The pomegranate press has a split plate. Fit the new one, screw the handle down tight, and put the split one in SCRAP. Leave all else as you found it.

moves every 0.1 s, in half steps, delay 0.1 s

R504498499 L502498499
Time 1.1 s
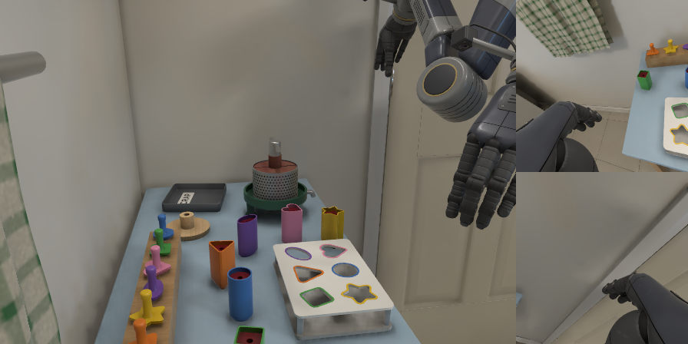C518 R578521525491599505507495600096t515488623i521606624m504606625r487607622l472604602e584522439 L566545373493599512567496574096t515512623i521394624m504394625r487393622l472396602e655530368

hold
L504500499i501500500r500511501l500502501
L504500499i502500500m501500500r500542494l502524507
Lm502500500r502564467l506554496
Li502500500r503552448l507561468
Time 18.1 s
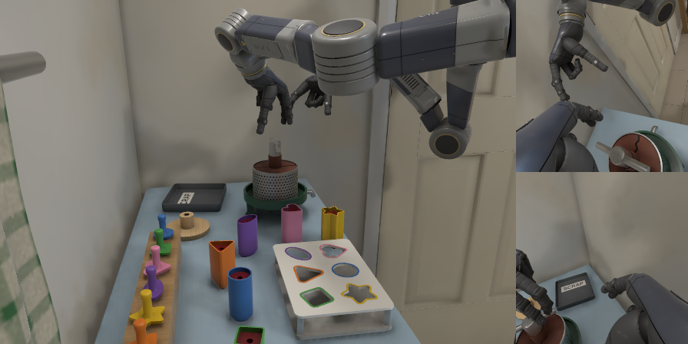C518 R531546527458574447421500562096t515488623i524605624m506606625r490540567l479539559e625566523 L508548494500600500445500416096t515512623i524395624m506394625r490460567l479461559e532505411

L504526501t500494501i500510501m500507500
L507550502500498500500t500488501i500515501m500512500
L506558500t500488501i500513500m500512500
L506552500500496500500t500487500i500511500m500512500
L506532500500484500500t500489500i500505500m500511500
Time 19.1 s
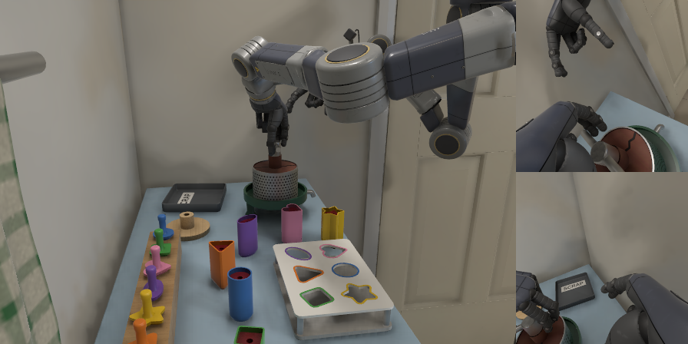C518 R531546526458574447421500562096t515488623i524605624m506606625r490540567l479539559e625566523 L509561495500600500474500404059t515490624i524416625m506414625r490460566l479461559e533514403

L502498501500462500500t501502500i500499500m500501500
L502498499500462500500
L504498499500462500500t501505500m500499500r500500501e498490480
L502500499500460500500
L502500499500460500500
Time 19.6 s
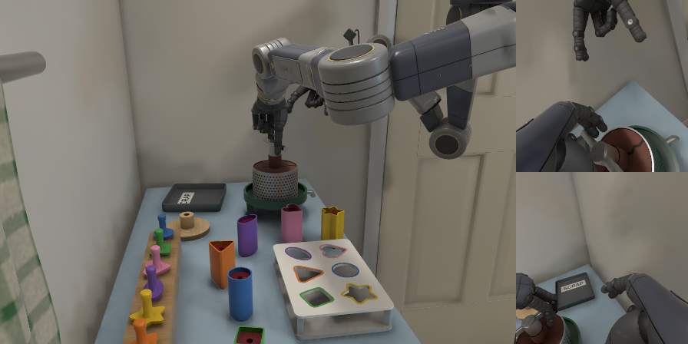C518 R531546527458574447421500562096t515488623i524605624m506606625r490540567l479539559e625566523 L509561495500600500509500400060t514491624i524416625m506416625r490460566l479461559e533513396

L502498499500464500500
L502498499500478500500
hold
Lt501499500
Lm501500500
L501498496t501504500i500495500m501495500
L490498486t502514500i500487500m500485500
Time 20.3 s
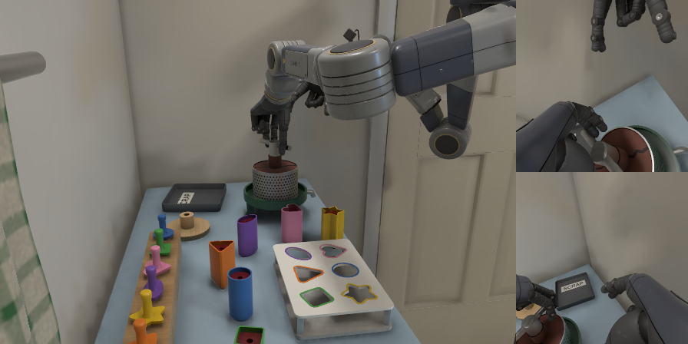C518 R531546527458574447421500562096t515488623i524605624m506606625r490540567l479539559e625566523 L509561496500600500530500405061t515492624i524416625m506416625r490460566l479461559e533511394

L477498471500498500500t501517499i500487500m500483499
L475498449500488500500t500511500i500489500m499486499e505496459
L485498434500478500500t499503500m499492499e508494441
L506498429501472502500e512498436
L529498437500472500500m499499500e515500439
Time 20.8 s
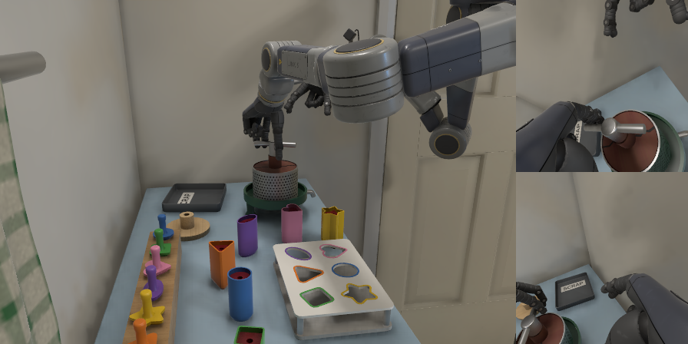C518 R531546527459574447421500562096t515488623i524605624m506606625r490540567l479539559e625566523 L504561486500600500538500407095t516508624i524400626m507395625r490460566l479461559e534511386

R504498499 L551498454500472500500m500503500
L567498472500472500500i500503501m500504501
L575500499499474498500i500504501m500504501
L574500524499474498500
L560500549500472500500i501503500e482504566
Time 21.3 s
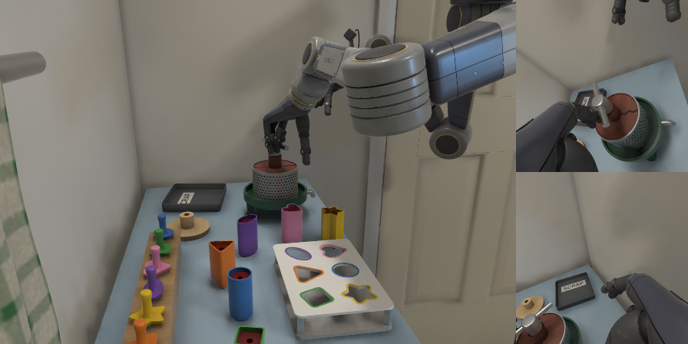C518 R531546526459574447421500561096t515488623i524605624m506606625r490540567l479539559e625566522 L515561476500600500559501419094t515507625i523398625m506398625r490460566l479461559e537513376

L543498567500472500500e479498590
L516498575498474501500
L490498572500474500500i501498500
L466500554500478500500i500498500
L449500532500482500500m501497499
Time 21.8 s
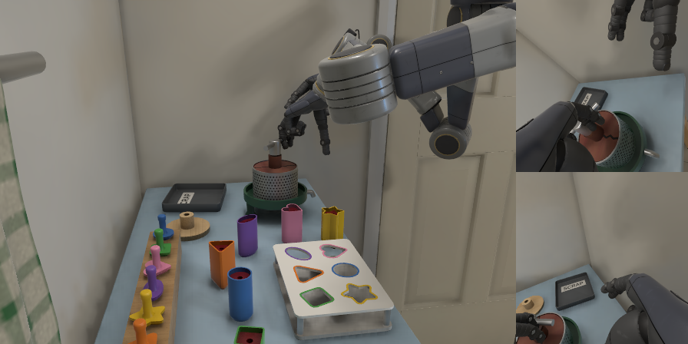C518 R531546527458574447421500562096t515488623i524605624m506606625r490540567l479539559e625566523 L525560492500600500579500439090t515507624i524402626m506402626r490460566l479461559e533513398

L440498501500490500500m501497499e498490507
L443498475m500497499e497490476
L457498452e499496454
L479498437
L506496436
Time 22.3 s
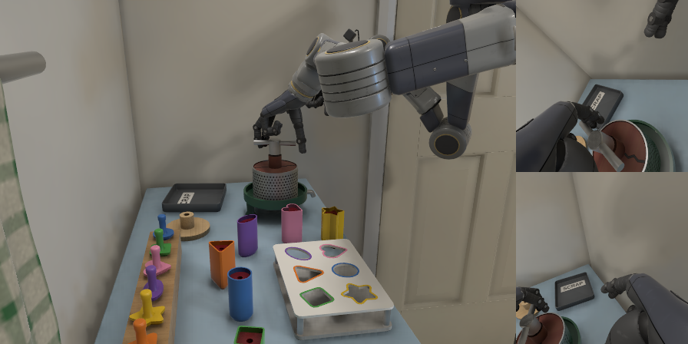C518 R531546527459574447421500562096t515488623i524605624m506606625r490540567l479539559e625566523 L511561492500600500584500446092t515507624i524400626m507398625r490460566l479461559e533512398

L529498441
L548498459m499501500
L562498477m499502501e504504484
L564500506e498502515
L559498529i500503501e494498542
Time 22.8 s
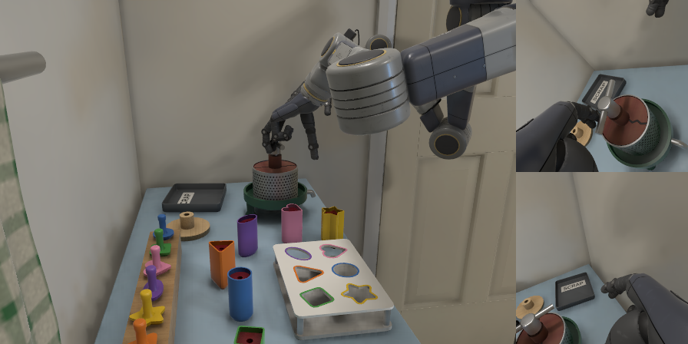C518 R531546527459574447421500562096t515488623i524605624m506606625r490540567l479539559e625566523 L517560480500600500584501446094t515507624i524397625m506398625r490460566l479461559e535514386

L542498550i501503501
L518498561
L493498562
L470498555
L449500534i500499499m502497499e497488526
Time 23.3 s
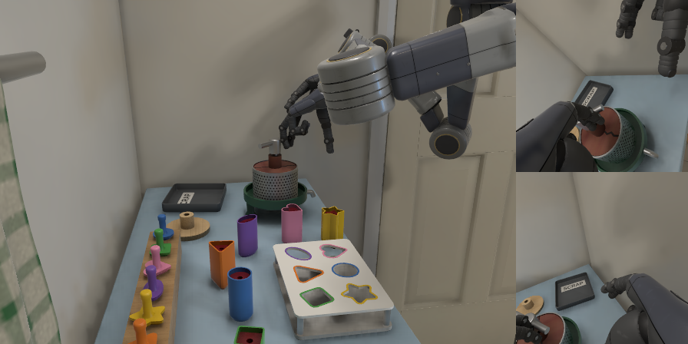C518 R531546527458574447421500562096t515488623i524605624m506606625r490540567l479539559e625566523 L527560492500600500584500446090t515507624i524401626m505402626r490460566l479461559e533514400

L436498511i500498499
L439498483m501496499
L449498461i500499500
L470498442
L493498435m499499500e505502438
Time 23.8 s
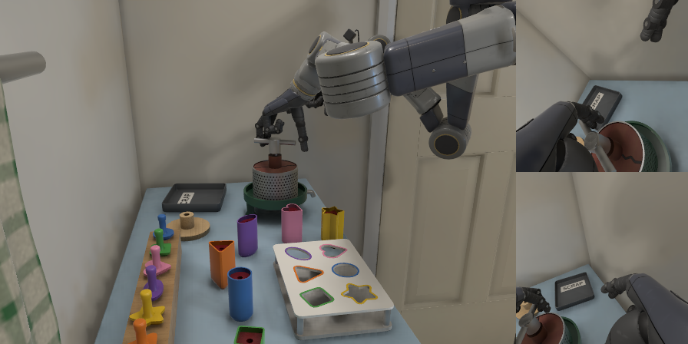C518 R531546527459574447421500562096t515488623i524605624m506606625r490540567l479539559e625566523 L513560495500600500584500446092t515507624i524400625m508399625r490460566l479461559e533513399

L517498439e506500444
L539498449m498501500e508502456
L557498468m499502500
L566498491i499503501
L562500519i500504501
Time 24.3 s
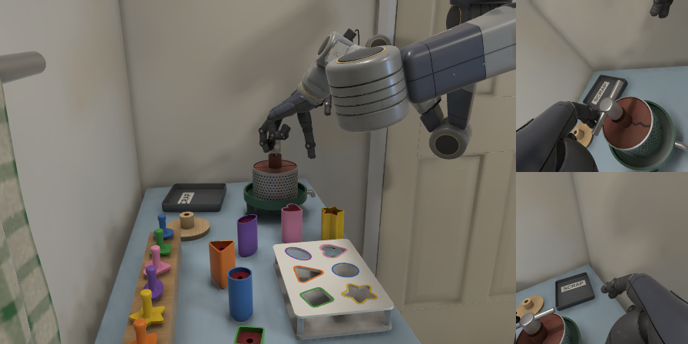C518 R531546527459574447421500562096t515488623i524605624m506606625r490540567l479539559e625566523 L517559479500600500584501446094t515507624i524397625m506398625r490460566l479461559e535514386

L550500543
L528498559e492496565
L504498563e492488565
L479498556
L457498546i500499500
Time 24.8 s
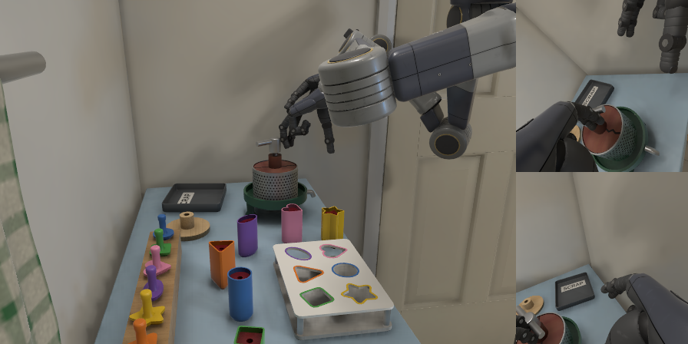C518 R531546527458574447421500562096t515488623i524605624m506606625r490540567l479539559e625566523 L527559490500600500584500446090t515507624i523401626m505402625r490460566l479461559e533514399

L442496521m501497500
L436498496i500499500m501496500
L443498469e499494467
L458498450e500496450
L484498438m499499500e503502441
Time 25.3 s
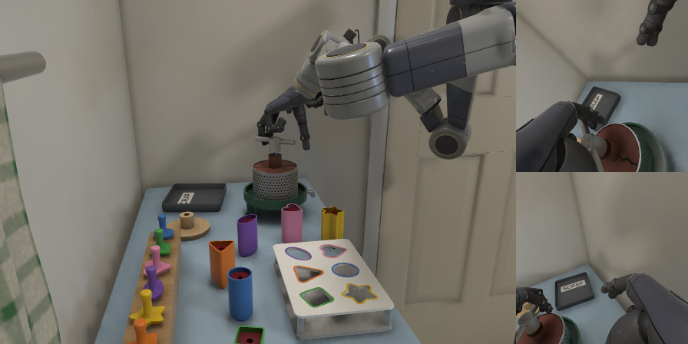C518 R531546527458574447421500562096t515488623i524605624m506606625r490540567l479539559e625566523 L514559496500600500584500446092t515507624i524400626m507399625r490460566l479461559e533513401

L508498435e507506438
L531498443
L550498458m499501500
L561500482m500502500
L564500506i500503501e499504517
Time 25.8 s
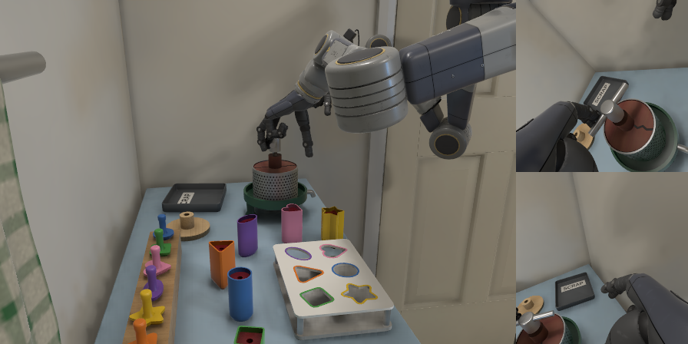C518 R531546527459574447421500562096t515488623i524605624m506606625r490540567l479539559e625566523 L516559480500600500584501446094t515507624i524397625m507398625r490460566l479461559e535514386

L558500533i500504501m500501500e492496544
L541498553i501503500
L514498563
L491498561
L467498549i501499500
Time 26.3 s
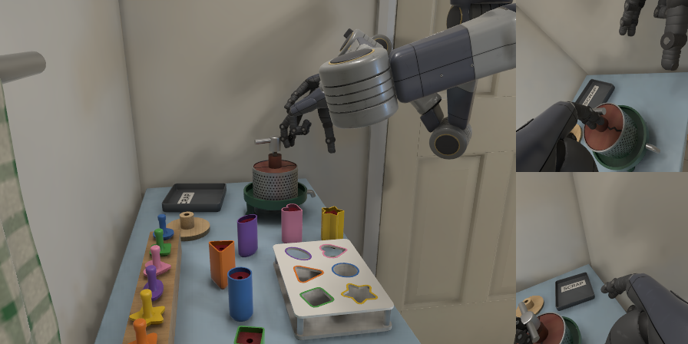C518 R531546526458574447421500562096t515488623i524605624m506606625r490540567l479539559e625566523 L528559487500600500584500446091t515507624i523402626m506400625r490460566l479461559e534514397

L448498534i500498500e497488526
L438498508m500496500e496486501
L440498482m500498500
L454498457
L472498441
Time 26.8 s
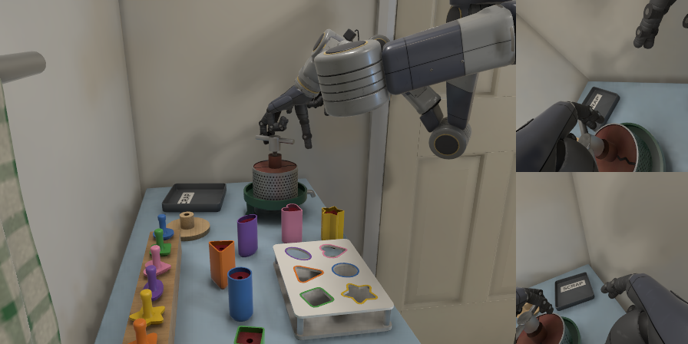C518 R531546527459574447421500562096t515488623i524605624m506606625r490540567l479539559e625566523 L516559496500600499584500446092t515507624i524399625m506399626r490460566l479461559e533512402

L496498437
L513498446m500501500
L506500492e500498494
L490502538e493490540
L490502538
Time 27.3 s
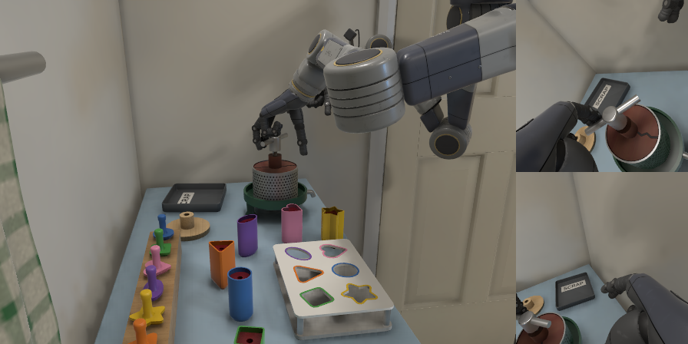C518 R531546526458574447421500562096t515488623i524605624m506606625r490540567l479539559e625566523 L511559484500600500584500446093t515507624i524399625m506399625r490460566l479461559e534514390

L498500515
hold
hold
hold
hold
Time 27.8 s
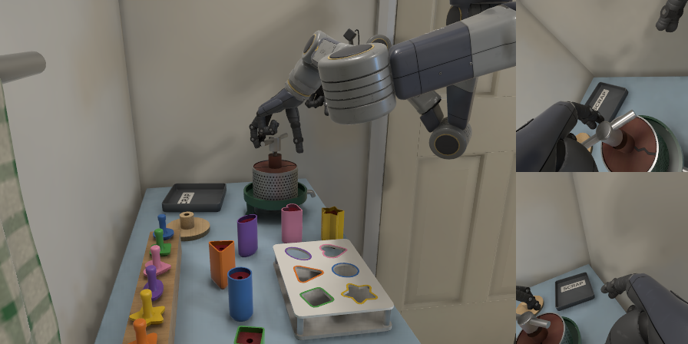C518 R531546527459574447421500562096t515488623i524605624m506606625r490540567l479539559e625566523 L510559489500600500584500446092t515507624i524399625m506399625r490460566l479461559e533513395

L500498500
hold
L500498500
hold
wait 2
L498500507t500492500i500509500m500508500
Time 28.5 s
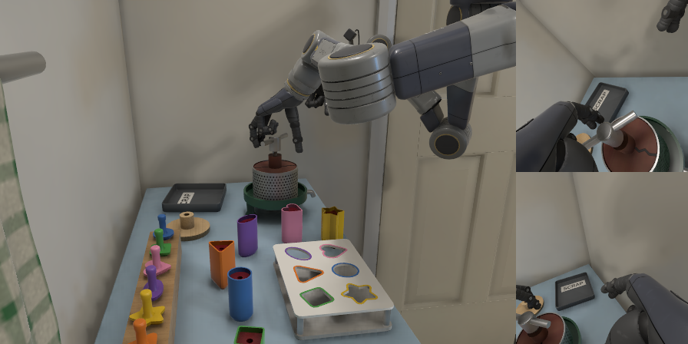C518 R531546527458574447421500562096t515488623i524605624m506606625r490540567l479539559e625566523 L510559489500600500584500446092t515507624i524399625m506399625r490460566l479461559e533513396

L496498516500502500500t500488500i500512500m500512500
L496498520500504500500i500512500m500512500
L496498516t500490500i500512500m500512500
L499498511500502500500t500489500i500512500m500512500
L500498508500504500500t500489500i500512500m500512500
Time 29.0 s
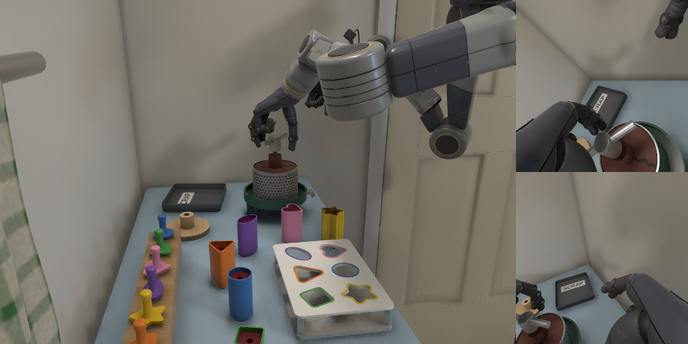C518 R531546527458574447421500562096t515488623i524605624m506606625r490540567l479539559e625566523 L508559493500600500583500444068t515495625i524412625m506412625r490460566l479461559e533513399

L499498504t500490500i500512500m500512500
L499498502t500491500i500512500m500512500
L501500502t500490500i500512500m500513500
Lt500490500i500506500m500511500
L502500499t500489500i500506500m500506500
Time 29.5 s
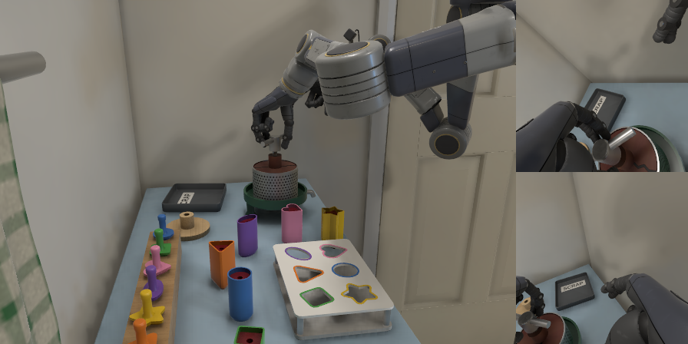C518 R531546527458574447421500562096t515488623i524605624m506606625r490540567l479539559e625566523 L508559495500600500582500443031t515479625i524433626m506433626r490460566l479461559e533512401

Lt500499499i500502499m500501499
Lt500495498i499504499m500502498r500500498l500500499
Lt501491497i499505498m500505497r500500497l500500497
Lt501493498i499504499m500504498l501500497
L501494498t501492498i499506499m500505499r500500497
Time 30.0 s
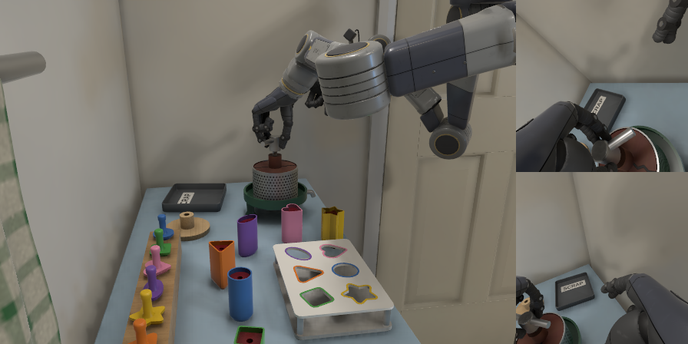C518 R531546527458574447421500562096t515488623i524605624m506606625r490540567l479539559e625566523 L508559495500600500582500443023t515474624i524436625m506437625r490460565l479461559e533512401

L501490498r500500497l501499498
L501486498l500500498
L504486499r500500497l500500498
L502490499l500500498
Lr500499497l500499498
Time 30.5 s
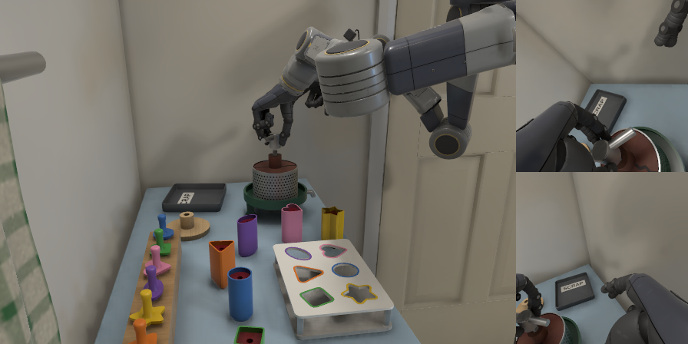C518 R531546527458574447421500562096t515488623i524605624m506606625r490540567l479539559e625566523 L508557495500600500582500443022t515474624i524437626m507438625r490460561l479461555e533512401

hold
Lt501489498i499506498m499505498r500499498l500499498
Rt500504501i500494501m500496500 L503492497t501487497i499507498m499506498r500499498
Rt500505501m500495500 L504470493l500499499e496482493
Rt500504501m500495500 L508448483500496500500r499499499l500499499e493470492
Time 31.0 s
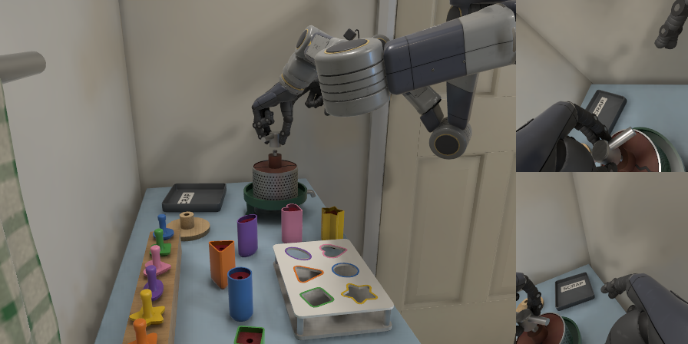C518 R531546527459574447421500562096t515489623i524604625m506606625r490540567l479539559e625566523 L508556495500600500582500443021t515474624i524437626m506438625r490459557l478459552e533511401

Rt500505501i500498500m500499500r500500499 L520454456500488500500m500505498r499499499e497482468
R500500494t500512502i500495501m500496500r500500498l500501499 L535472427500482500500e501496448
R491508478500504500500t500501500i500501500m500498500r500500499l500501500 L541482413500478500500e505502440
R479518458500506500500i500501500 L540486409500476500500e508502437
R468526441500510500500l500500501 L540488409500476500500e512504440
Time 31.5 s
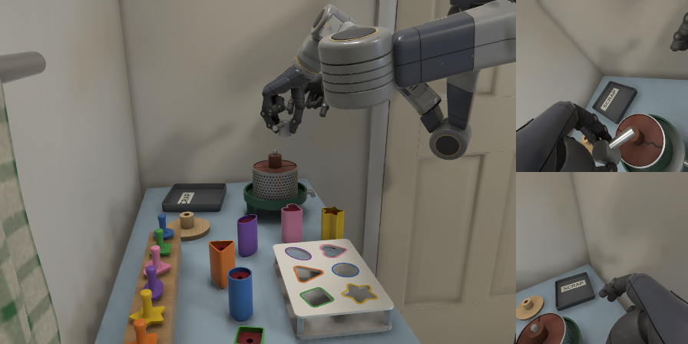C518 R530547525458574447422500562083t515500625i524597626m506599625r490540566l479539559e624566521 L514547482500600500588500453021t515474624i524437626m506439625r490458556l478458551e532508391

R461532432500512500500 L540490409499476498500e515506437
R460536428500512500500 L540490411499478498500e518504440
R461534430502512501500 L541488413499478498500e520502440
R468528443502512501500 L541488413498478501500e521502446
R478520461500508500500 L538488418498478501500e523504450
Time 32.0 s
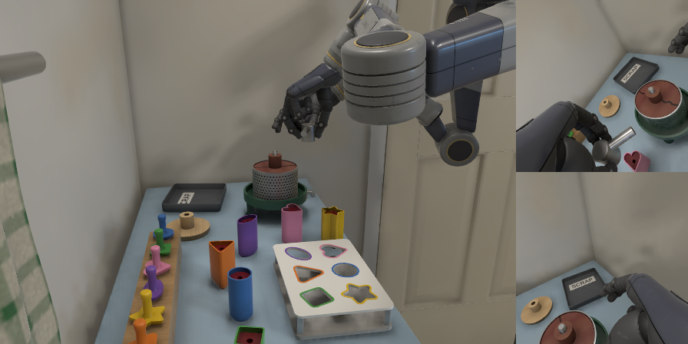C518 R520555509454574451428501569090t515494624i524599626m506599625r490540566l478539560e624568513 L523544460500600501596500471021t515474624i524437626m506439625r490458556l478458551e537509374

R490510480 L531492437499482498500e519500459
L522494456499488498500e514486469
L512496478e507484481
L504498493498498501500
hold
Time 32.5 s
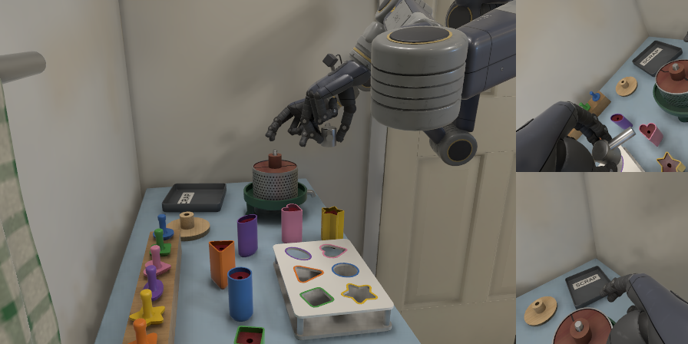C518 R515558502451574454431500572090t515494624i524599626m506599625r490540566l478539560e622568514 L531542442500600500599500487021t515474624i524437626m506439625r490458556l478458551e541507364

hold
hold
hold
L502498501
R502500501 L503498503
hold
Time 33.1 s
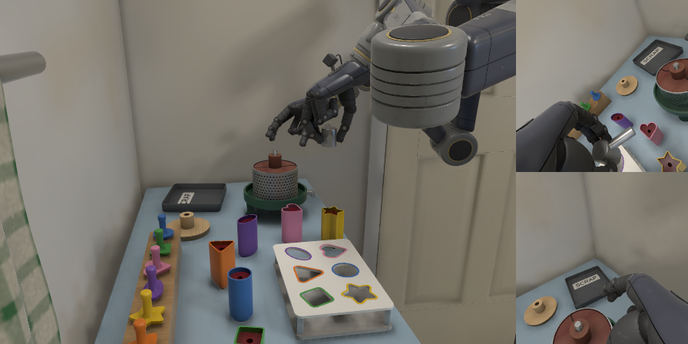C518 R516558502451574454431500572090t515494624i524599626m506599625r490540566l478539560e623568514 L531542442500600500599500487021t515474624i524437626m506439625r490458556l478458551e541507364

hold
hold
R493512492t500504500i500497500m500496500 L504498499
R485526484t500512500i500489500m500488500
R479532479t500512500i500489500m500488500 L502498499
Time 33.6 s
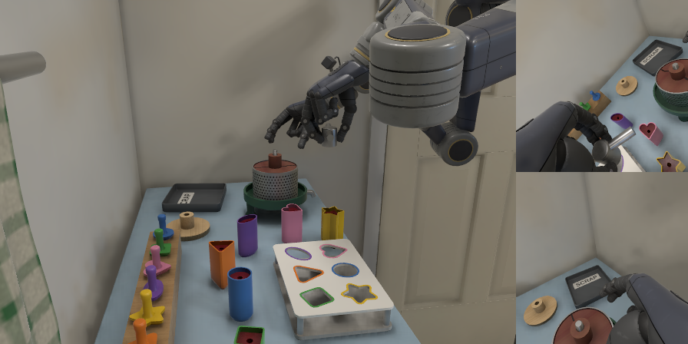C518 R514561501451574454431500572085t515496624i524597626m506597625r490540566l478539560e623568514 L531542443500600500599500487021t515474624i524437626m506439625r490458556l478458551e541507364

R479534477t500511500i500490500m500488500
R482530480t500511500i500489500m500488500
R485524484t500511500i500489500m500488500
R491516490t500510500i500489500m500488500
R496510495t500509500i500488500m500488500
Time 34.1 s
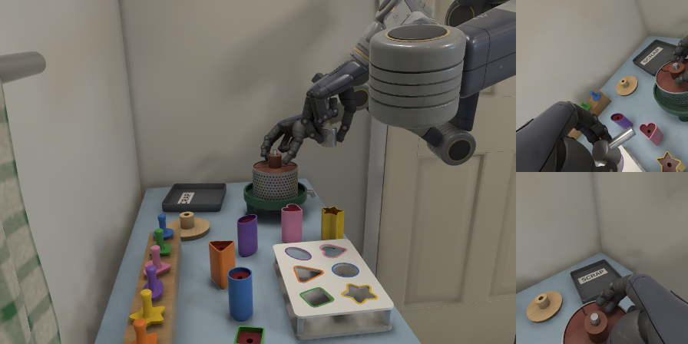C518 R509568496451574453431500572051t515513625i524580626m506579625r490540566l478539560e621567515 L531542443500600500599500487021t515474624i524437626m506439625r490458556l478458551e541507364

Rt500509500i500487500m500488500
Rt500510500i500493500m500495500
R502500499t500510500i500494500m500500499
Rt500503499i500498499m500497499
R502498499t501507497i499495498m500493497r500501498l500500498
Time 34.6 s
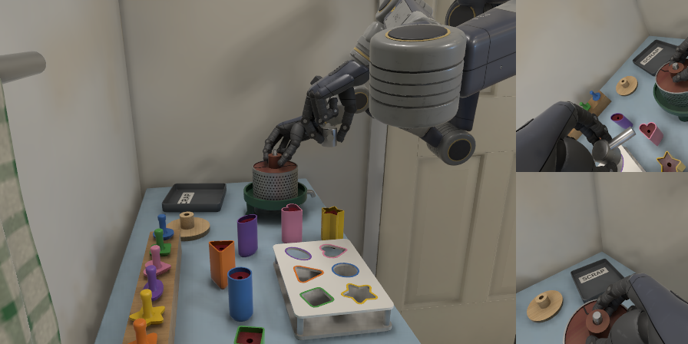C518 R508569496451574453431500572027t515525625i524566626m506568625r490540566l478539560e621567515 L531542443500600500599500487021t515474624i524437626m506439625r490458556l478458551e541507364

R502494501t501510496i499493497m500490497r500500497l501500497
R502486501t501512497m500492497 Lt500488497i499508497m500504498r500499500
R502468499t501514497i499494499m500491498r500500497l501501497
R502452499r500500497
R502444499l500500498
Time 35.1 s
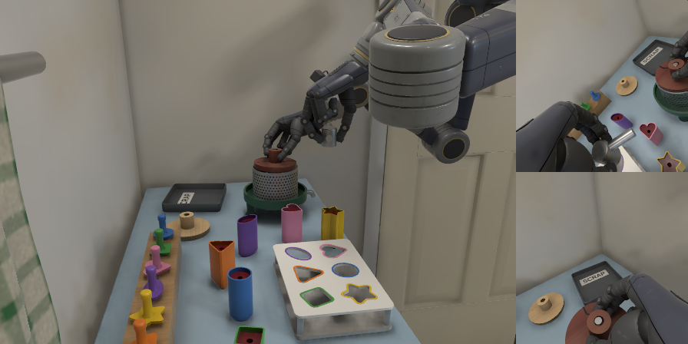C518 R508566496451574454431500572025t515524624i524564625m506566625r490540563l479540556e619567517 L531542443500600500599500487021t514474624i524438625m506438625r490457556l478458551e541507364

R504440501r500500497l500500498e454482549
R504444499e455480545
R498454501m500491496r500501497l500501498e456480536
R476462511502502499500e442472538
R448470522503504497500e429462542
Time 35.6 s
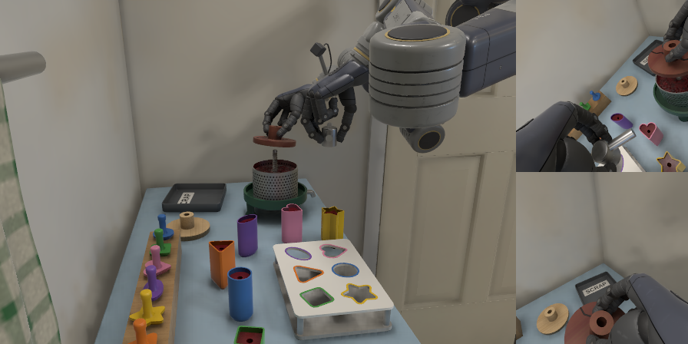C518 R507551496451574454431500573024t516525624i523562625m507566626r490540558l478541553e607562529 L531542443500600500599500487021t514474624i524438625m506438625r490457556l478458551e541507364

R424482531503506497500m499491497r500501499l500501498e423456537
R411494537503506497500e427454530 Lt503488497m500505498
R407500538503506497500e431454520
R407504538503508497500t500512497r500501499e435454513
R409520537503508497500e447460503
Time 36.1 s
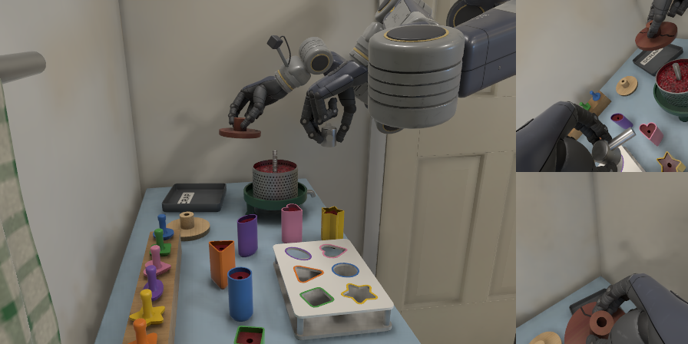C518 R487549504452577458435500576024t516525624i523562625m506566626r490541557l478542551e588551538 L531542443500600500599500487021t515474624i524438625m506438625r490457556l478458551e541507364

R413536538504506499500e457468494
R421554536502506499500e466478489
R428566532500506500500e469484486
R438574529501506502500e472488481
R447578524e475490478
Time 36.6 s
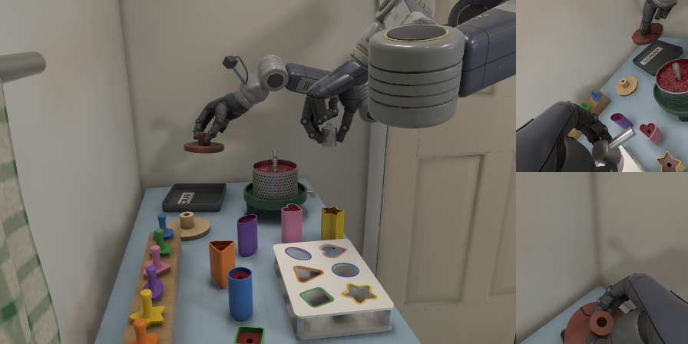C518 R461562514452579462440501580024t516525624i523562625m506566626r490542556l478542551e576543537 L531542443500600500599500487021t515474624i524438625m506438625r490457556l478458551e541507364

R465584517502504501500e485498477
R486588508e494508479
R499584504e501512481
R505570503
R504538501
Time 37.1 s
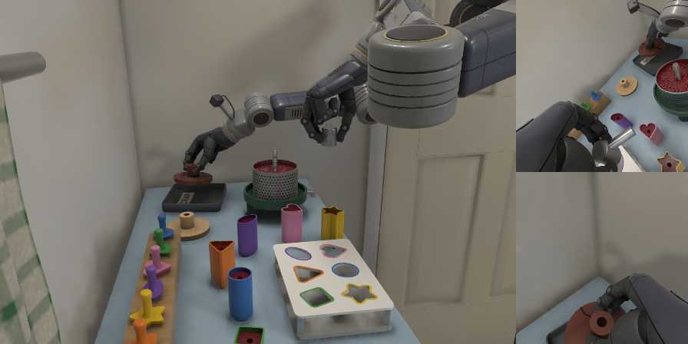C518 R454584517450579464441500581024t516525624i523562625m506566626r490542556l478542551e573543531 L531542443500600500599500487021t515474624i524438625m506438625r490457556l478458551e541507364

R504512499t499512497i500497499r499501500
hold
hold
R502514499505500494500
R502530499510500491500
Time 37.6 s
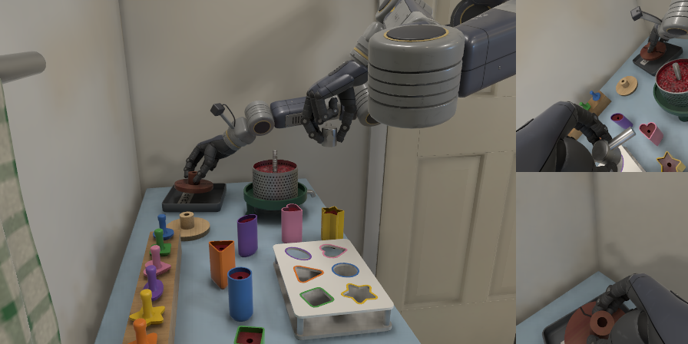C518 R454587517451579464441500581023t515525624i524562625m506566626r490543556l478542551e573544530 L531542443500600500599500487021t515474624i524438625m506438625r490457556l478458551e541507364

R502532499510500491500
R502526499508500491500
R502518499
R502514499
hold
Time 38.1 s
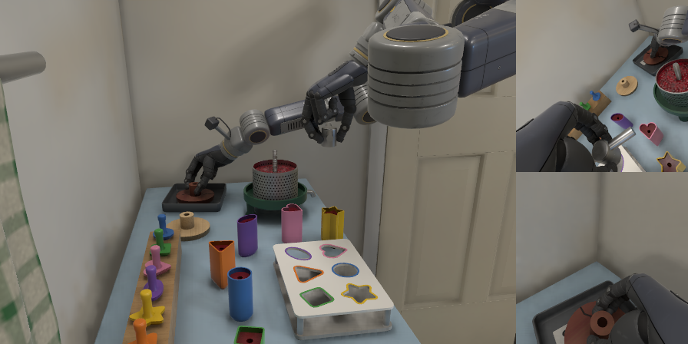C518 R454596517456585470441499581023t515525624i524562625m506566626r490543556l478542551e570542526 L531542443500600500599500487021t515474624i524438625m506438625r490457556l478458551e541507364

R504500501502500499500
R504502501m500490496
hold
Rt500509498i500498499m500492497
R502500499t500503499i500499500m500497499
Rt500499500i500501500m500501500
R502498501t500498500i500503500m500503500
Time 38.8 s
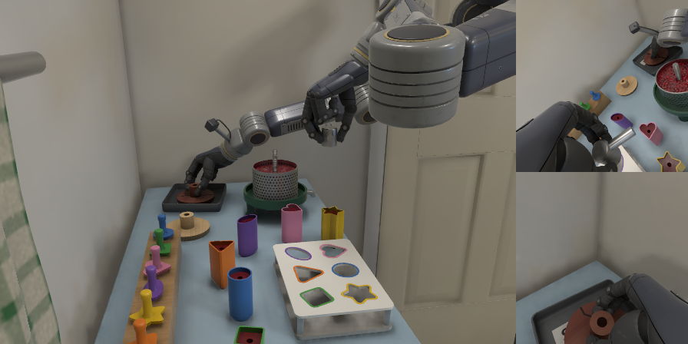C518 R454596517457585471441498581024t515525624i524562625m506566626r490543556l478542551e569542526 L531542443500600500599500487021t515474624i524438625m506438625r490457556l478458551e541507364

R504496501t500497500i500504500m500504500
R504494501t500496500i500505500m500504500
R507488502t500489500i500515500m500512500r500499502l500498504
R519468507t500482501i500522501m500519500r500498506l500499503
R529446508499500502500t500476501i500527501m500525500r500499504l501498506
